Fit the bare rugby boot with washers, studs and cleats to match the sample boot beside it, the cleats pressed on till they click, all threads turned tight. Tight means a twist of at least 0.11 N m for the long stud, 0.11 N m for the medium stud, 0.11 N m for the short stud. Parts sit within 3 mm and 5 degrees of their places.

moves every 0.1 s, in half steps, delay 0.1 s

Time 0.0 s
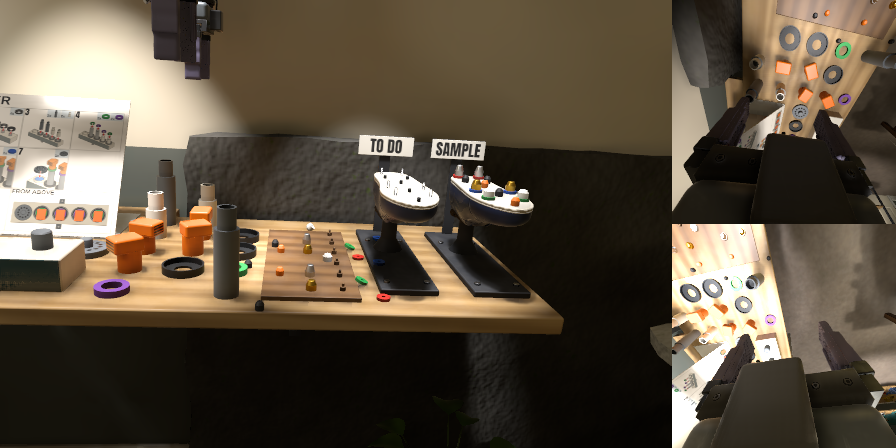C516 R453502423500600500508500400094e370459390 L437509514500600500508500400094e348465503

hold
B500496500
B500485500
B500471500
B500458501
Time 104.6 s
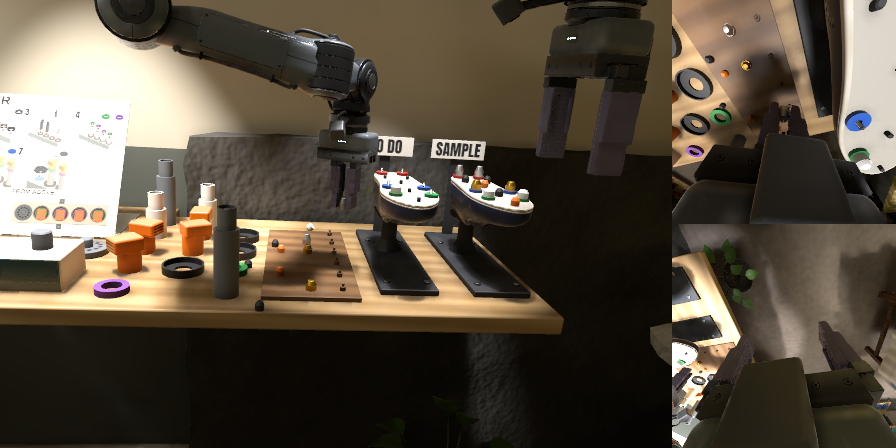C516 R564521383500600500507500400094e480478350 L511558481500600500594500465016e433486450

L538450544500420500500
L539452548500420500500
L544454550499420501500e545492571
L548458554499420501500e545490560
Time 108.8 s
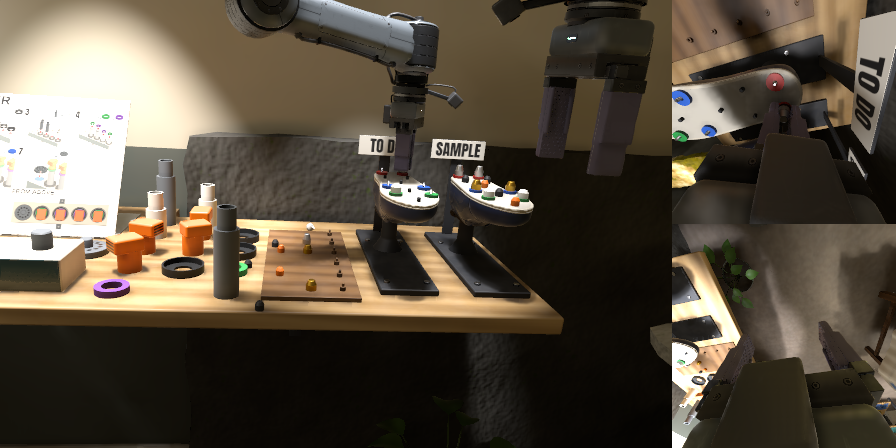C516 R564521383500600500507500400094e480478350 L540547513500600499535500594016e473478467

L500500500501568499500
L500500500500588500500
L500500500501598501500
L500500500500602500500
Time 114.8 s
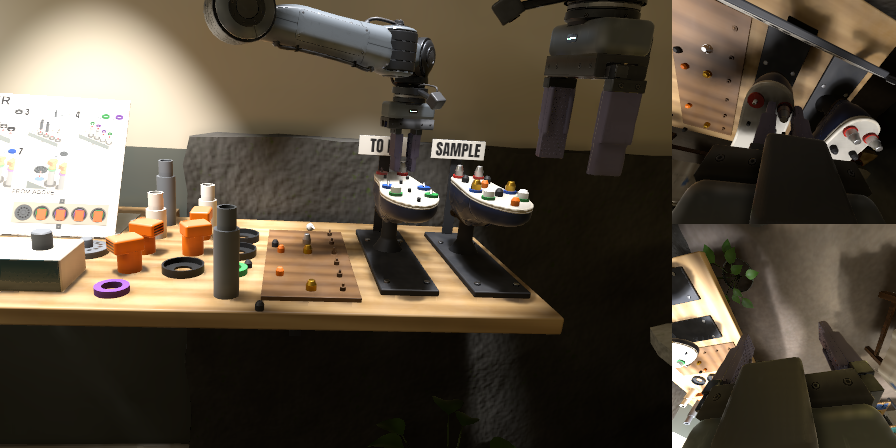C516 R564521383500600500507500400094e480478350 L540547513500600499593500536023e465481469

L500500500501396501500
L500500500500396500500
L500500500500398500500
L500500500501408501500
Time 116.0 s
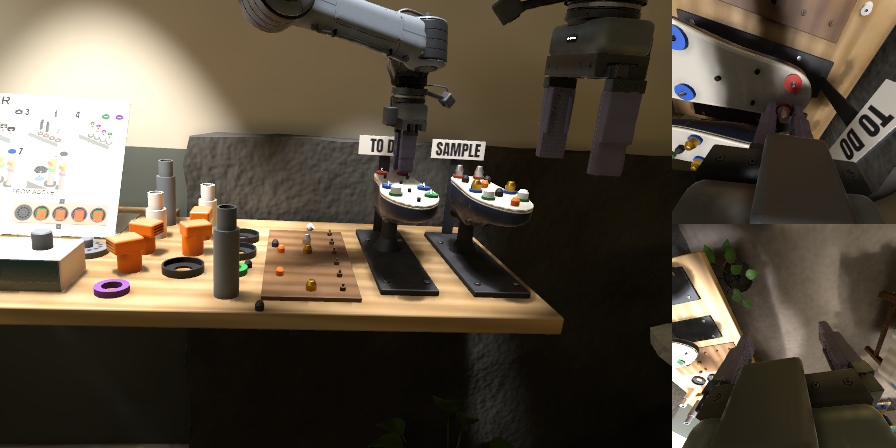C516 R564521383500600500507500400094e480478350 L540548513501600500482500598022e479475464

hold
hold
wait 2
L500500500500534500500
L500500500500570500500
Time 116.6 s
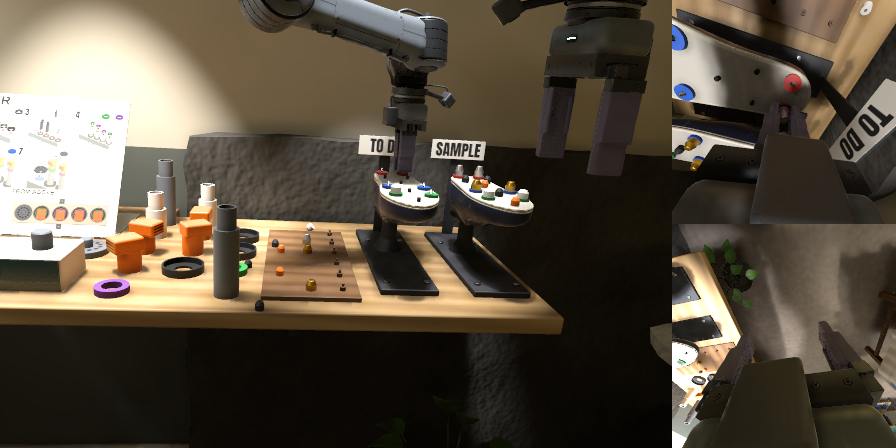C516 R564521383500600500507500400094e480478350 L540548513501600500486500599016e479475464

L500500500500590500500
L500500500500600500500
L500500500500606500500
L500500500500606500500
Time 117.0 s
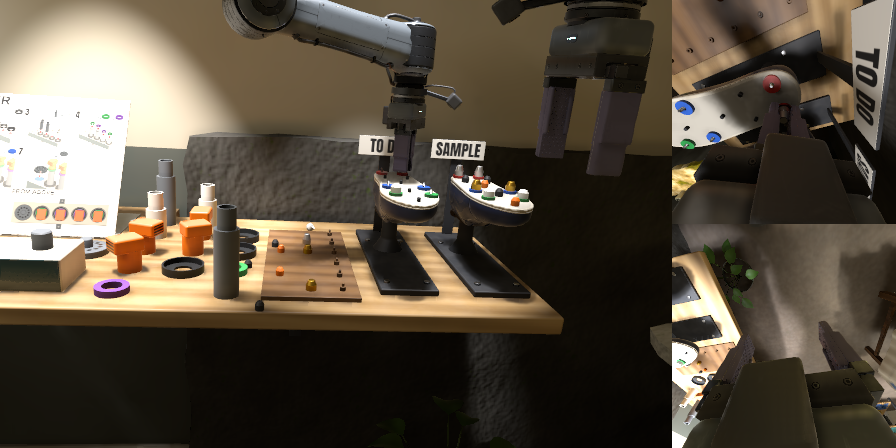C516 R564521383500600500507500400094e480478350 L540548513501600500553500585016e472479467

L500500500501606501500
L500500500501606501500
L500500500500606500500
L500500500500606500500
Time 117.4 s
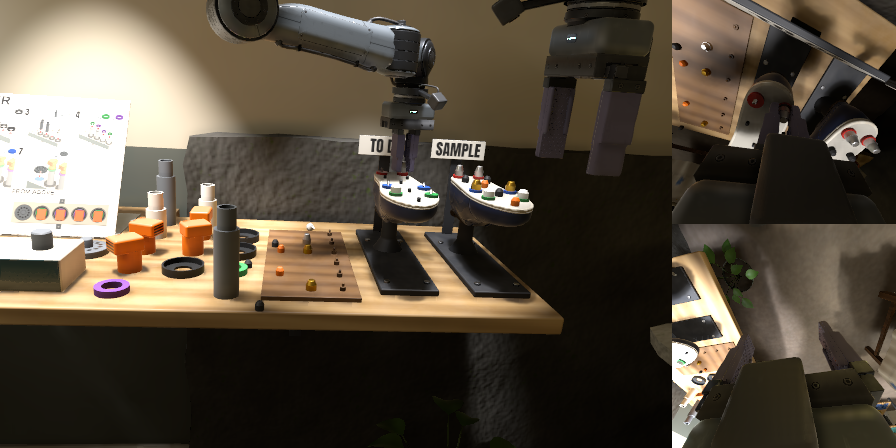C516 R564521383500600500507500400094e480478350 L540548513500600499598500520016e465481469

L500500500500606500500
L500500500500606500500
L500500500500606500500
L500500500500604500500
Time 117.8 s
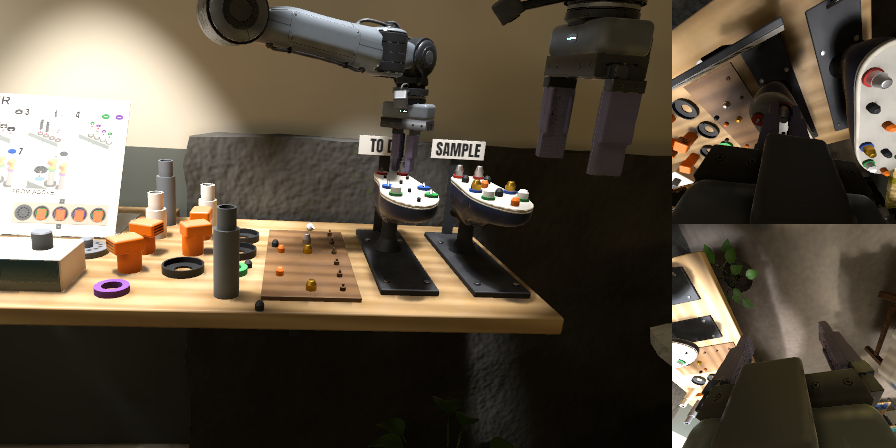C516 R564521383500600500507500400094e480478350 L540548513500600499581500441016e461482471

L500500500500604500500
L500500500500604500500
L500500500500604500500
L500500500500604500500
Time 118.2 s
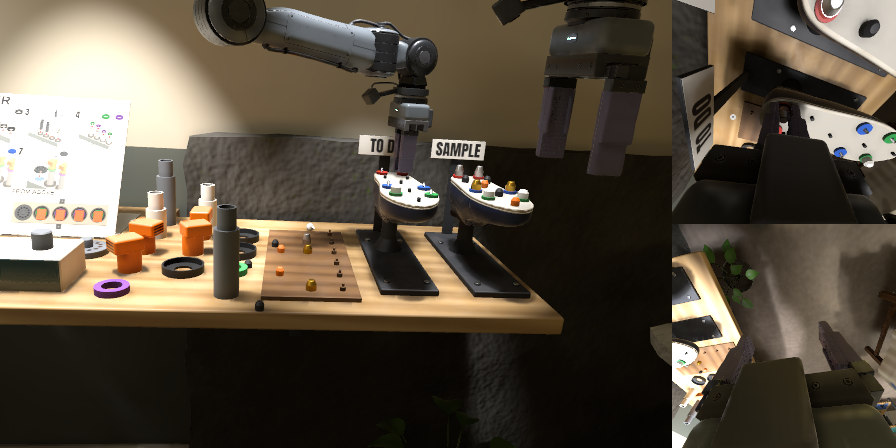C516 R564521383500600500507500400094e480478350 L540548513499600500514500401016e460482473

L500500500500604500500
L500500500500604500500
L500500500500604500500
L500500500500604500500
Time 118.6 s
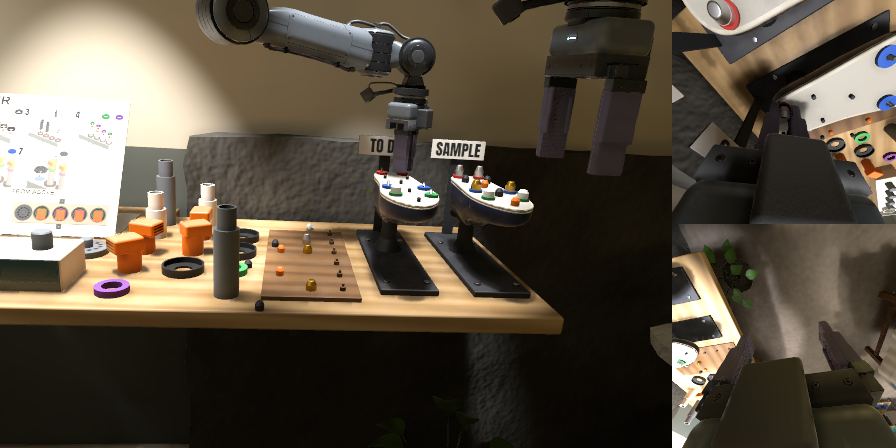C516 R564521383500600500507500400094e480478350 L540548513499600500438500422016e460482476

L500500500500604500500
L500500500500606500500
L500500500500606500500
L500500500500604500500
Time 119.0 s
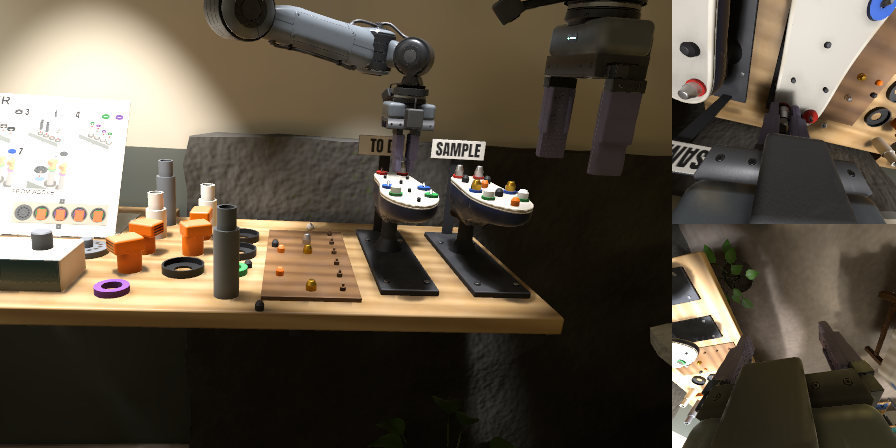C516 R564521383500600500507500400094e480478350 L540548513500600500400500492016e462480482

L500500500500604500500
L500500500500604500500
L500500500500604500500
L500500500500602500500
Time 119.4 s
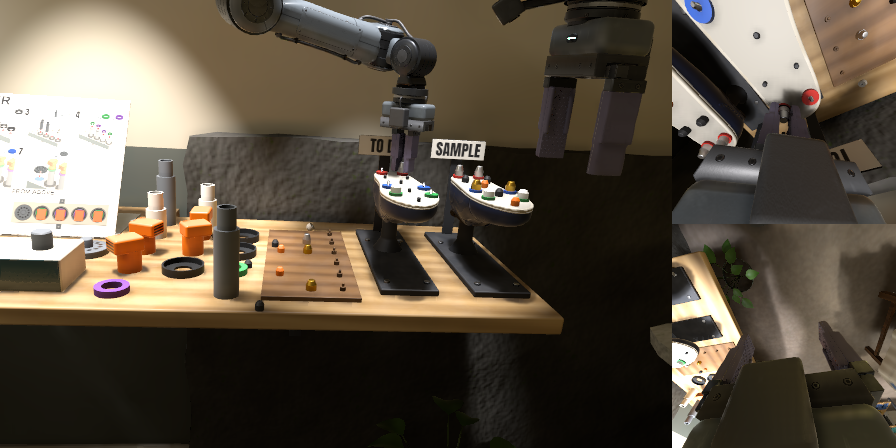C516 R564521383500600500507500400094e480478350 L540548513500600500425500566016e464475492

L500500500500594500500
L500500500500578500510
L500500500500544500507
L500500500500514500500
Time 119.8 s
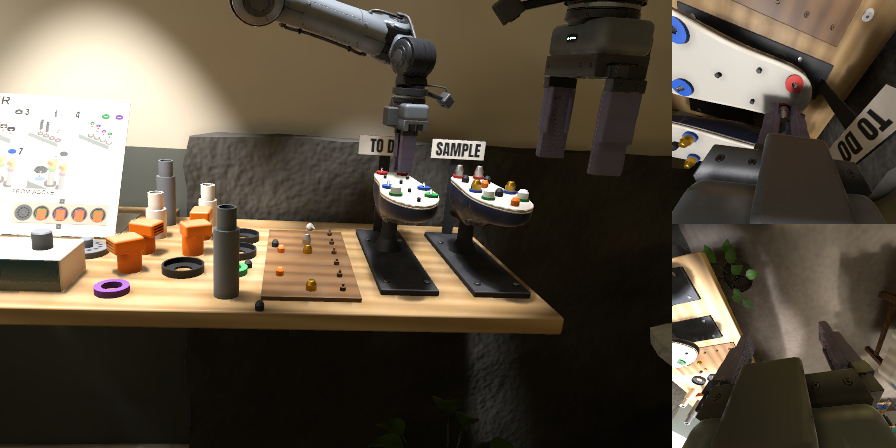C516 R564521383500600500507500400094e480478350 L540548513500600500481500598016e465470501

hold
hold
hold
L501500501500494500500
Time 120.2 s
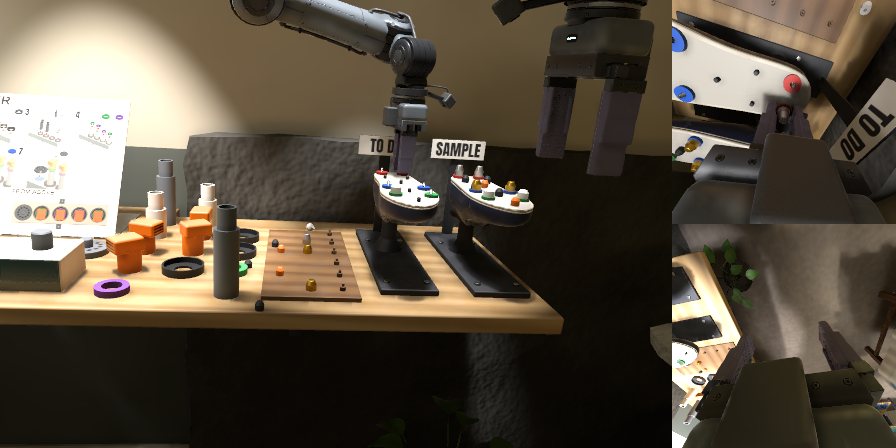C516 R564521383500600500507500400094e480478350 L540548513500600500483500599023e466470502

L500500500500466500500e499510482
L501500499500434500500
L500502497500412500500
L500500500500400500500e493524459
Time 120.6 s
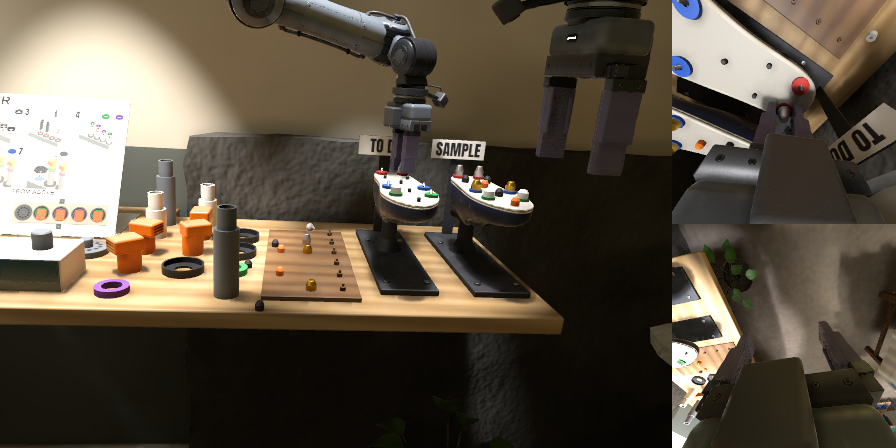C516 R564521383500600500507500400094e480478350 L540548513500600500450500587023e465471499

L500500500500396500500
L499500499500396500500
L500500500501396501500
L499500501501396501500e487522453
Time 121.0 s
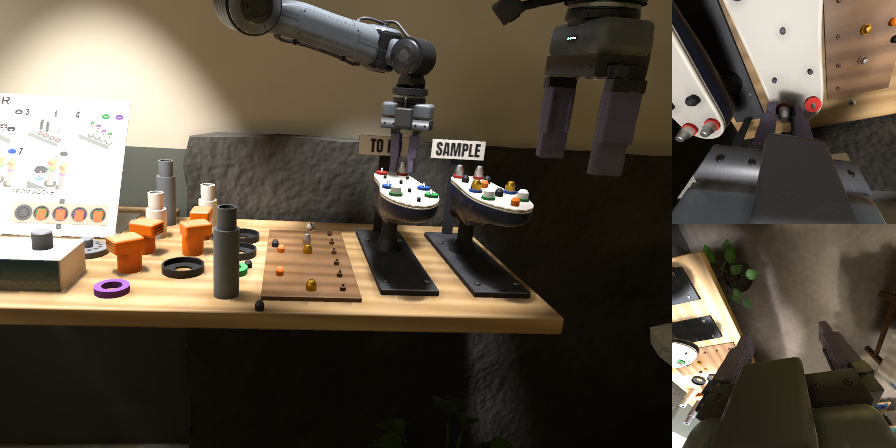C516 R564521383500600500507500400094e480478350 L540548513500600500403500524023e464476489

L500500500501396499500
L500500500501396499500
L501498501501396501500
L500498500500396500500
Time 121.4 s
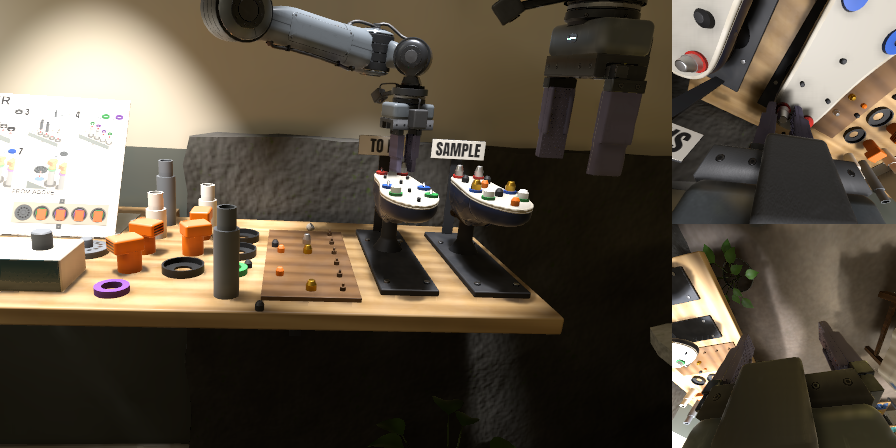C516 R564521383500600500507500400094e480478350 L540548513500600500416500446023e461480480

L500500500500396500500
L500502500501398501500
L501500499501396501500
L500500500500396500500
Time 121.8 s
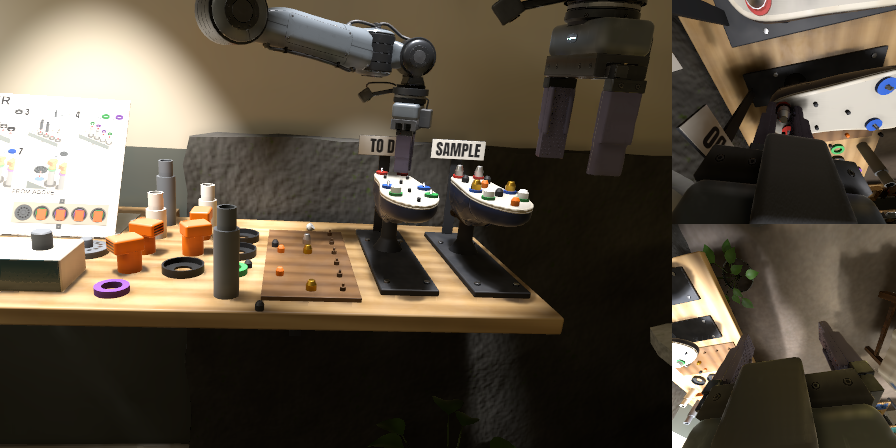C516 R564521383500600500507500400094e480478350 L540548513499600500481500402023e460482475

L500500500501396499500
L500498500501396499500
L500500500500396500500
L500500500500396500500
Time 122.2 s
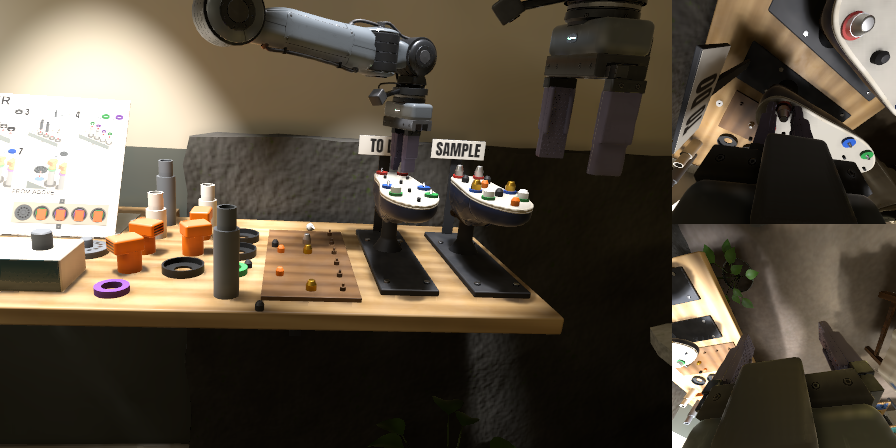C516 R564521383500600500507500400094e480478350 L540548513500600500558500418023e460483472

L501498501501396501500
L501500501500396500500
L501500501500396500500
L499500499500396500500
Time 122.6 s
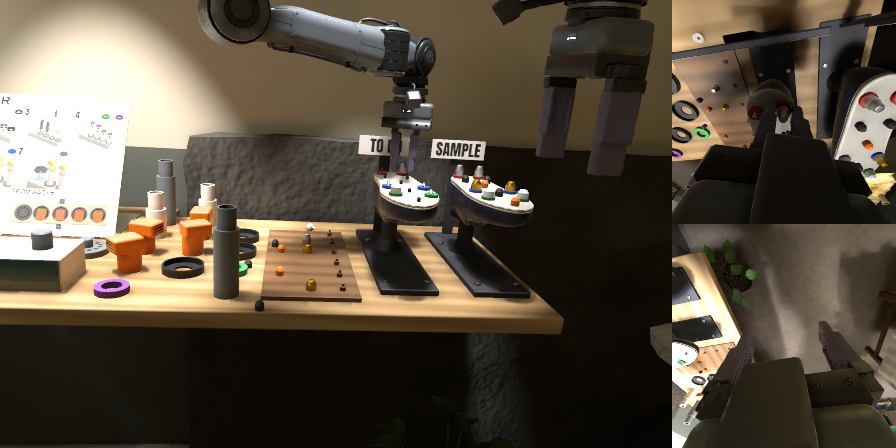C516 R564521383500600500507500400094e480478350 L540547513500600499599499486023e462482470

L501500499500396500500
L500500500499396501500
L500500500501396501500
L500500500501396501500
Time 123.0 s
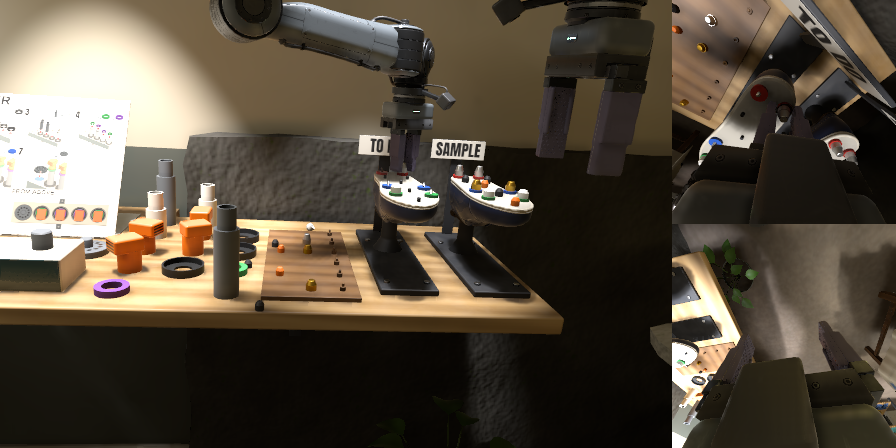C516 R564521383500600500507500400094e480478350 L540547513501600499578500562023e467481469

L500500500500396500500
L501498501500398500500
L500498500500408500500
L500500500500424500500
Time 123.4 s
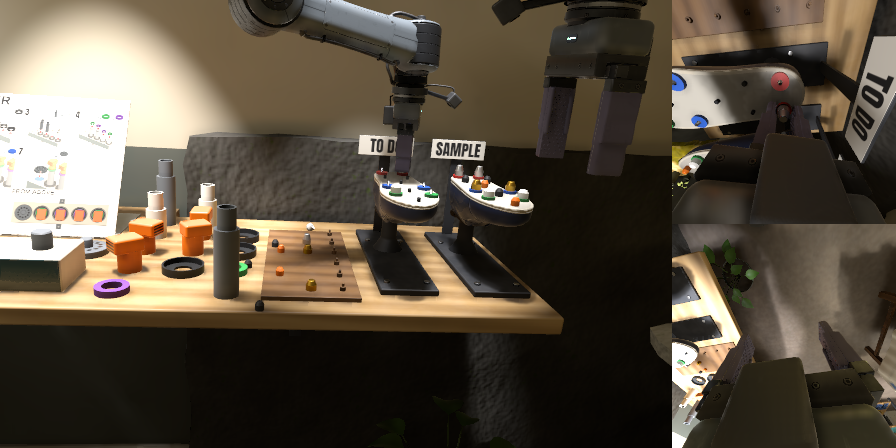C516 R564521383500600500507500400094e480478350 L540547513501600500511500599023e475477466

L499502501500456503500
L500500500500486503500
hold
L500500500500502500485
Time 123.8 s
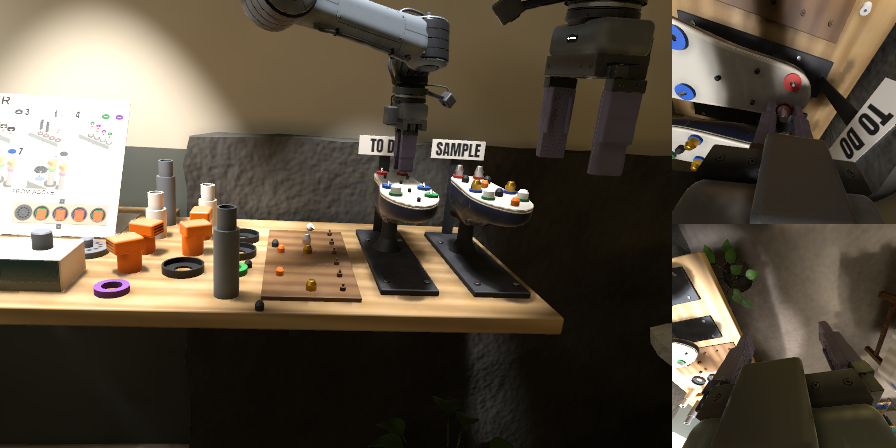C516 R564521383500600500507500400094e480478350 L540547513500600500482500598023e480475464

hold
L500500500500500500500
hold
hold
hold
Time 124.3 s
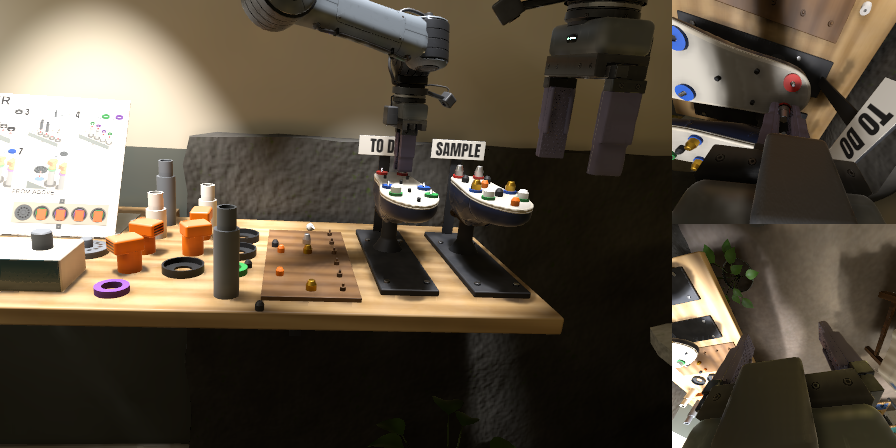C516 R564521383500600500507500400094e480478350 L540547513500600500483500598017e480475464

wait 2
L500500500500534500500e479510507
L500500500500570500500
L500500500500592500500
L500500500500602500500
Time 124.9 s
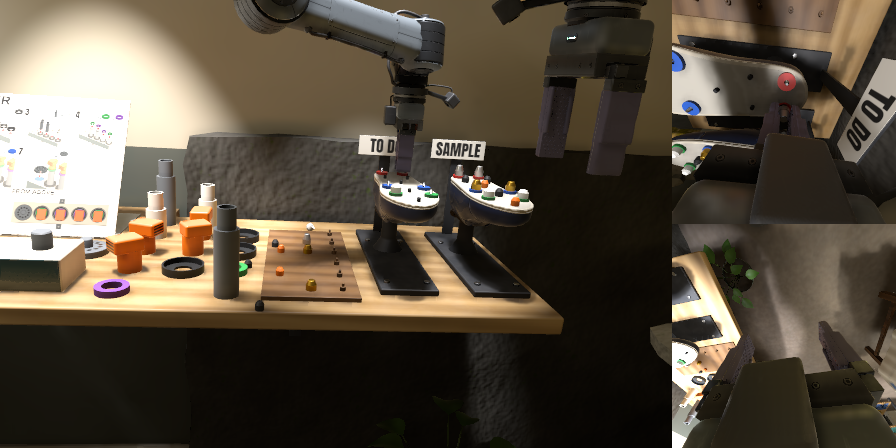C516 R564521383500600500507500400094e480478350 L540547513500600500509500600016e476476466

L500500500500606500500
L500500500500608500500
L500500500500608500500
L500500500500608500500
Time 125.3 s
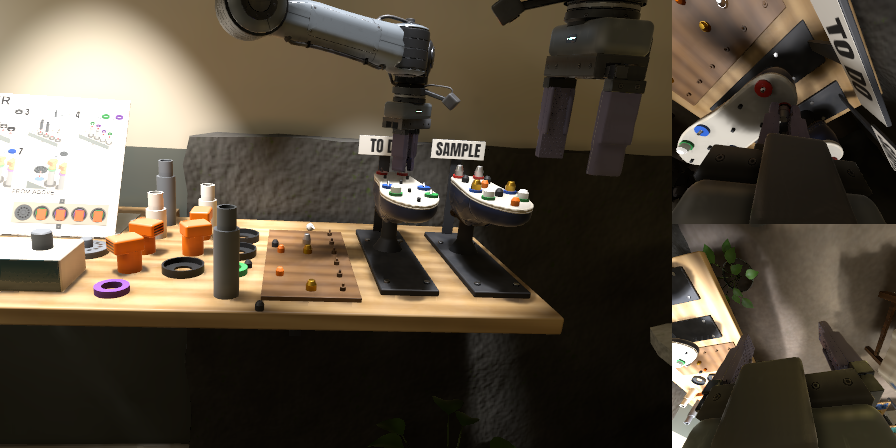C516 R564521383500600500507500400094e480478350 L540547513500600500577500563016e468480468

L500500500500608500500
L500500500500608500500
L500500500500606500500
L500500500500606500500
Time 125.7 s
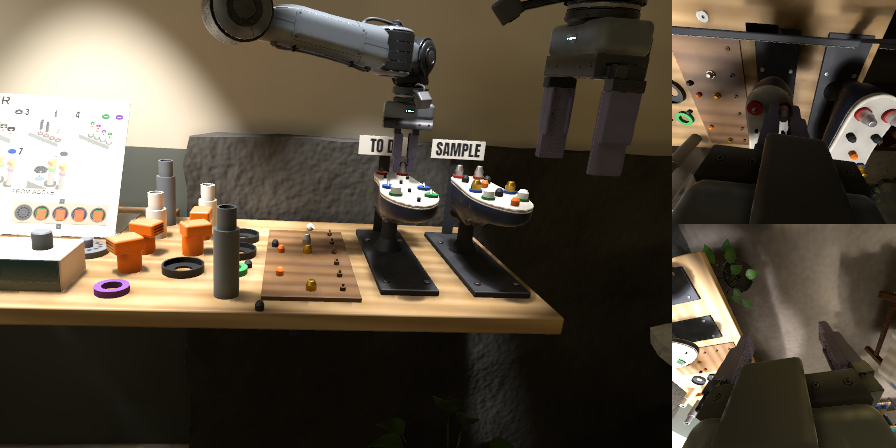C516 R564521383500600500507500400094e480478350 L540547513500600500599500485016e463482470

L500500500500606500500
L500500500500606500500
L500500500500606500500
L500500500500606500500
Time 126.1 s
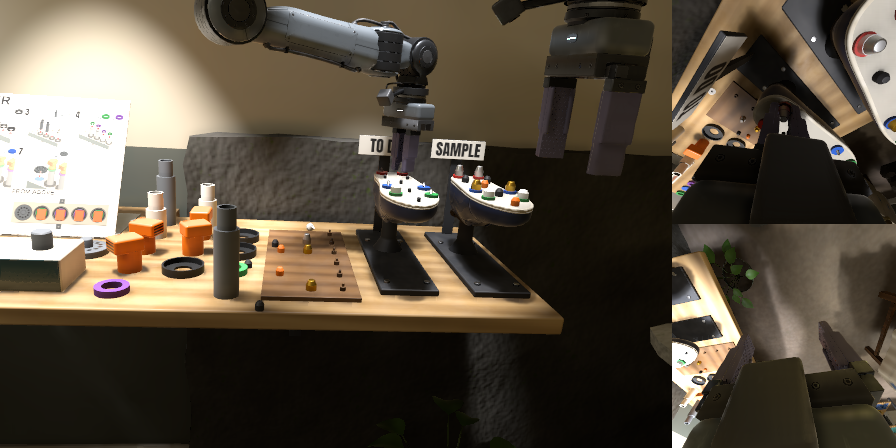C516 R564521383500600500507500400094e480478350 L540547513499600500556500417016e460482472

L500500500500606500500
L500500500500606500500
L500500500500606500500
L500502500500606500500
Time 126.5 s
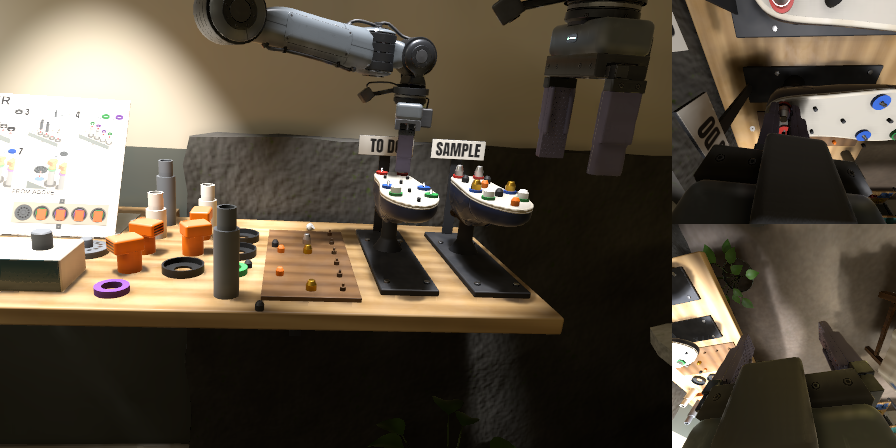C516 R564521383500600500507500400094e480478350 L540547513499600500488500401016e460482475

L500502500500606500500
L500502500500606500500
L500502500500606500500
L500502500500606500500
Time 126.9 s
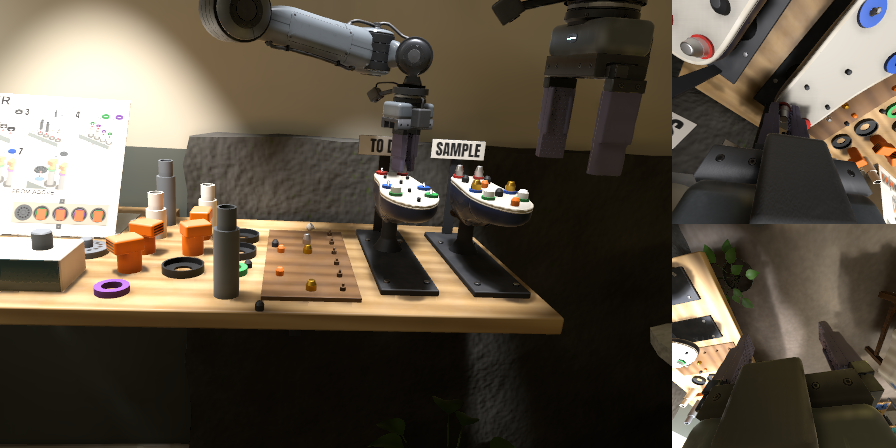C516 R564521383500600500507500400094e480478350 L540547513500600500419500441016e461480479

L500502500500606500500
L500502500500606500500
L500502500500606500500
L500502500500604500500
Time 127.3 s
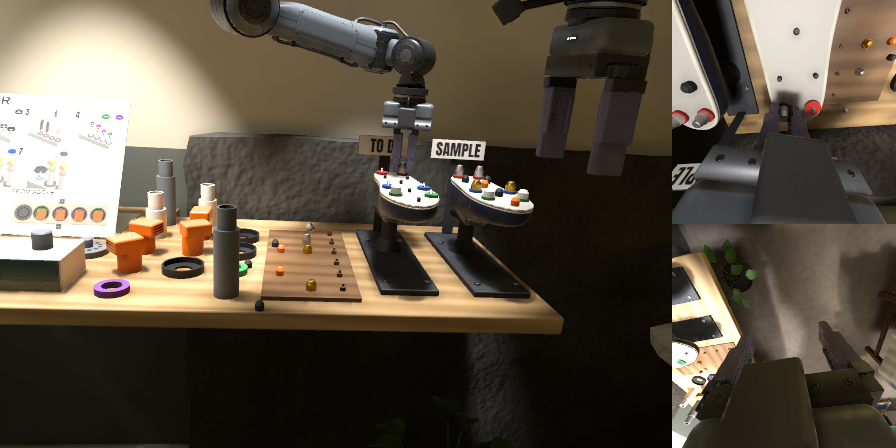C516 R564521383500600500507500400094e480478350 L540547513500600500404500529016e464477488

L500502500500594500500
L500502500500578500500e501484533
L500502500500546500500
hold
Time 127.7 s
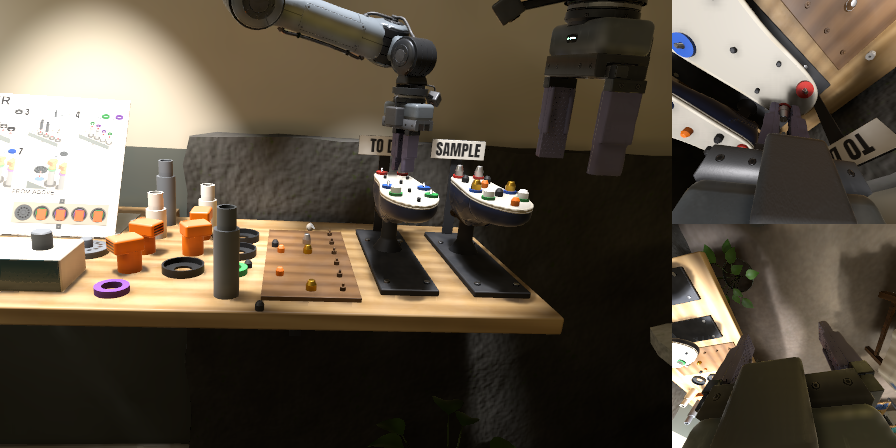C516 R564521383500600500507500400094e480478350 L540548513500600500447500585016e465472497

L500502500500502500500
hold
L500502500500502500500
L500502500500516500500
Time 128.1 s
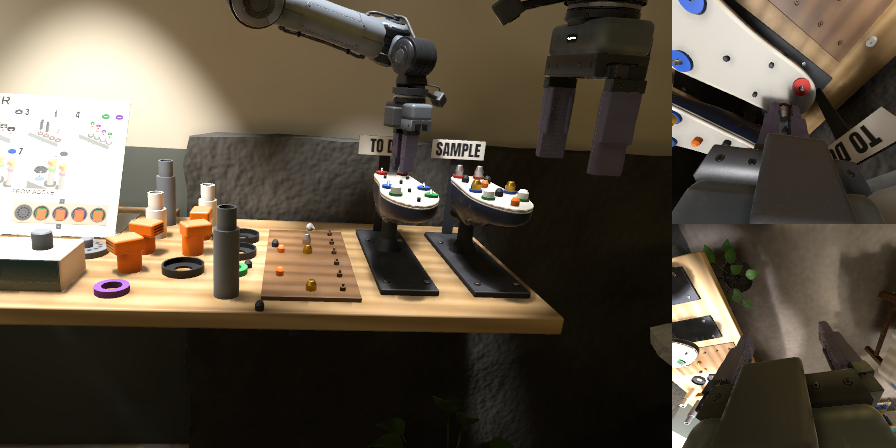C516 R564521383500600500507500400094e480478350 L540548513500600500454500589016e465472498

L500502500500532500500
L500502500500540500500
L500502500500540500500
L500502500500540500500
